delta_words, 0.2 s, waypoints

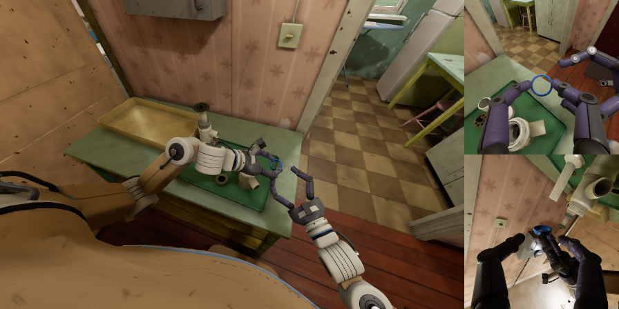R 164 422 261, -32 0 95, -86 42 -29, 56, tips 0 -37 146, 0 36 147. L 139 413 302, 82 50 29, 33 0 -94, 32, tips 0 25 146, 0 -24 146. Base. Head 21 50. Camera 625, 0 77 64, 100 0 0

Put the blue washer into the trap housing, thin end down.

R left 14 down 3 away 39 tipright 2 open 1t500499500i500500500 L right 0 close 15t500497498i500505499 B500499500 E499500
